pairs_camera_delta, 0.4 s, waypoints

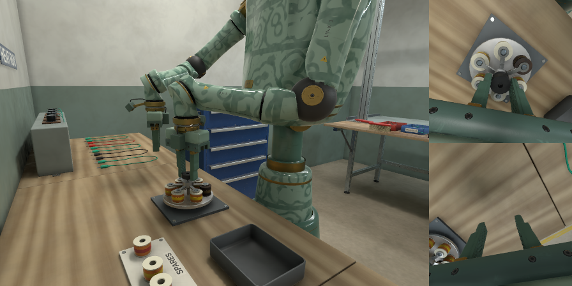R -199 10 856, -1 97 22, -16 -22 96, 50. L -70 82 660, 0 97 24, 82 14 -56, 31. Base. Camera 320, 1 -97 -23

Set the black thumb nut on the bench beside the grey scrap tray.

R: position x=+0 y=+0 z=+0 | L: position x=-1 y=-2 z=-1 rotation rx=-0.3 ry=-36.4 rz=-8.7 grip=-31
